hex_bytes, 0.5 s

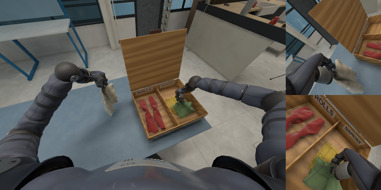R 288 630 394, 19 91 -37, -42 42 81, 0, tips 15 43 122, 21 56 125, 4 56 124, -13 52 121, -28 54 109. L -227 423 361, 0 100 0, -22 0 -97, 0, tips 16 -45 122, 21 -58 125, 4 -54 124, -12 -51 122, -28 -54 109. Base. Head 0 54. Camera 716, 0 81 58, 100 0 0

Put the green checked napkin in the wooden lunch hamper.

81D9F68548CD7F780AFFF800800800800800800800800800800800800800800800800800800800800800FEB800800800800800800800800800800800800800800800800800800800800
